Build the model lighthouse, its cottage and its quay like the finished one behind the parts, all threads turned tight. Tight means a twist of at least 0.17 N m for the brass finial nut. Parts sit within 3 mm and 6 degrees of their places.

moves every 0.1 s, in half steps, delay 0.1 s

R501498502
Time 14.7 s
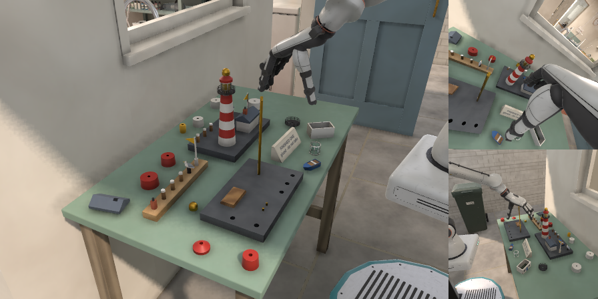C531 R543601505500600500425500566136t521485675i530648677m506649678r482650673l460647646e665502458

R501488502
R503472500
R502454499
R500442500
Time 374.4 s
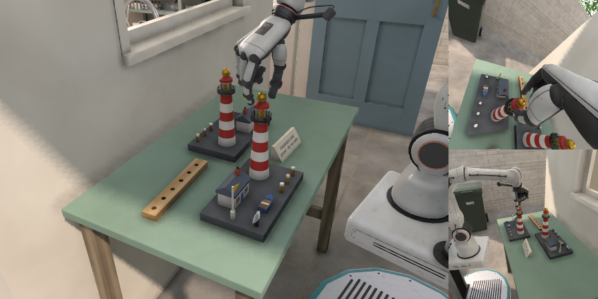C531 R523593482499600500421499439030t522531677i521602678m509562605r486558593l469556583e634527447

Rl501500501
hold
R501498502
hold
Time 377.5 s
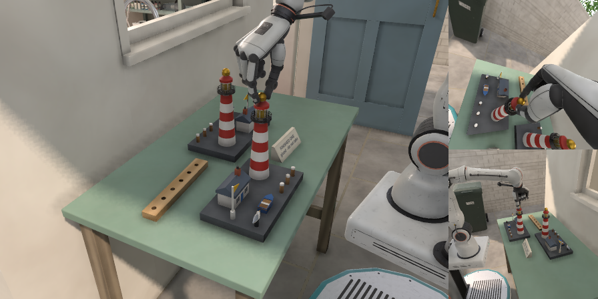C531 R523593482500600499417500444007t520546676i522585678m509564589r486560580l469559573e633526448

R503498503500510500500
R503498503500512500500
R503496503503512500500t506525492r499501499
R503496503503512500500
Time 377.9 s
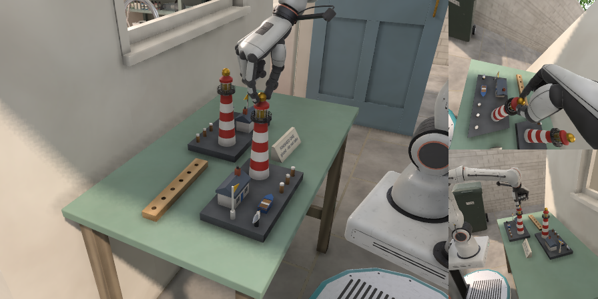C531 R523593482500600499413500451007t518547676i522585678m509564589r486560580l469559573e635527446

R503498503500512500500
R503498503500512500500
R503496503503512500500t508525492
R503496503503512500500
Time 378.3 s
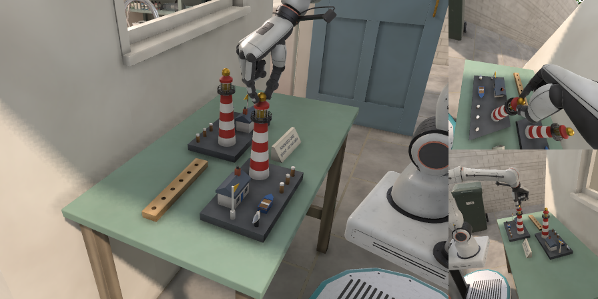C531 R523593482500600499409500458007t518546676i522585678m509564589r485561580l469559573e637527445

R503498503500510500500
R503498503500508500500
Rt510525491i504474490
R504496502503504500500
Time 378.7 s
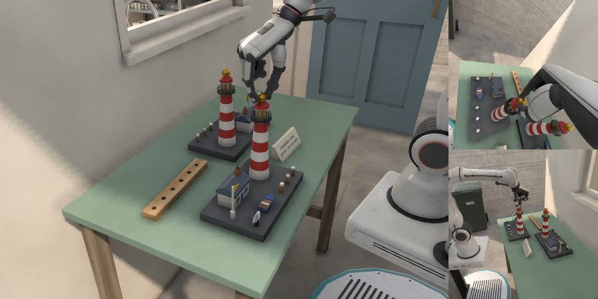C531 R523593482500600499407500464007t517546676i522585678m509564589r485561580l469559573e639527444

R503496503502506499500
R503496503500506500500
R503496503500506500500
Rt511526492
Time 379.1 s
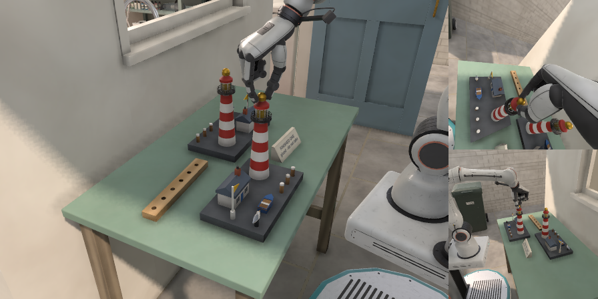C531 R523593482500600499406500466007t517546675i522585678m509564589r485561580l469559573e640527443

R503496503503506500500
hold
R504496502502506499500
Rt512526491i504475490
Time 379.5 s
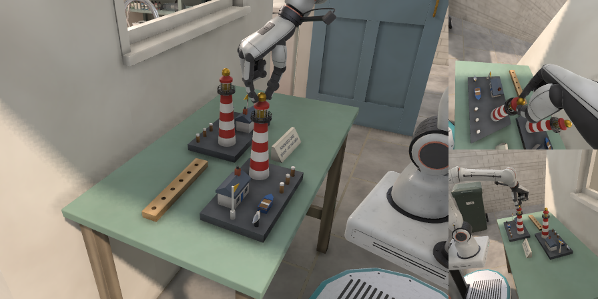C531 R523593482500600500405500469007t518546676i522585678m509564589r485561580l469559573e640527443

R504498502500504500500
R504498502501506502500
R503498500500500500500
hold
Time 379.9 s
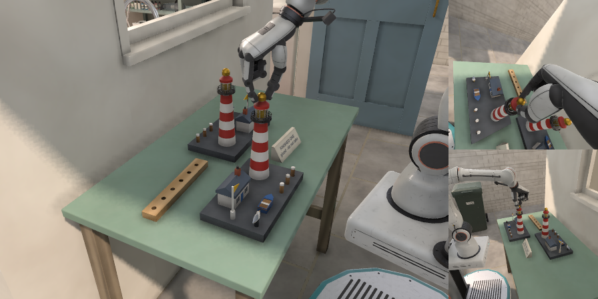C531 R523593482499600500404499471007t518546676i522585678m509564589r485561580l469559573e641527442

hold
Rt513526491i504476491
hold
Rt512524492i504478492
Rt504511497i501490497
Rt499500500i499500500
Rt499499500i499501500
Rt500498500i500501500
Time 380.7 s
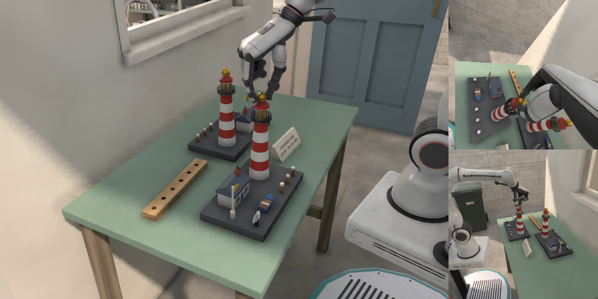C531 R523593482500600499405500470008t519545676i522586678m509564589r485561580l469559573e641527443

Rt500498500i500501500
Rt501497500i500503500
R501500502t501492500i499511499m500499507r500499502l501497504
Rt502487500i499517499m500499506r500497509l501496505
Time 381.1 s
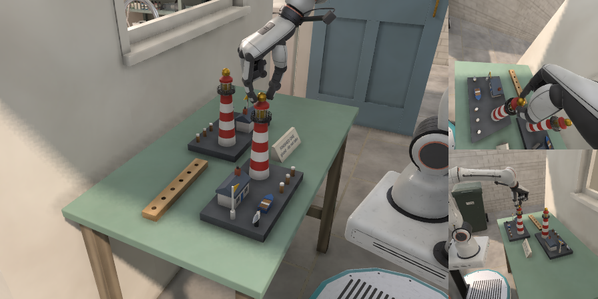C531 R523593482500600500405500470014t518541676i522589678m509564589r485561580l469559573e641527443

Rt502486500i499516500m500499511r501498506l500498508
Rm500500506r501499504l500499505
Rt501495500m499500508r500500503l501500503
Rm499500505l501500502
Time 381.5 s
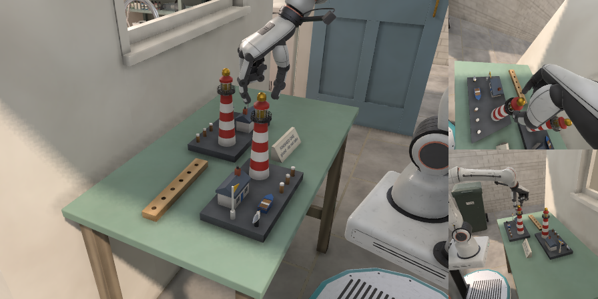C531 R523593482500600500405500470036t521527676i521607678m509562600r486558587l469556580e641527443

Rr500500503l501500502
Rm500500502r500500503l501500503
R503486500r500500503
R503466500r500500503
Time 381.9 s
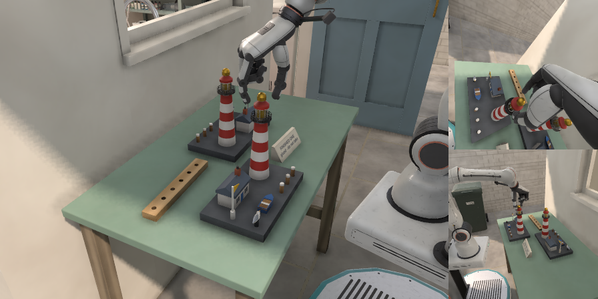C531 R523593482500600500405500470038t521526676i521608678m509562605r486558591l470555583e641527443

R507444499r500499502
R513428497
R527420492
R543422486
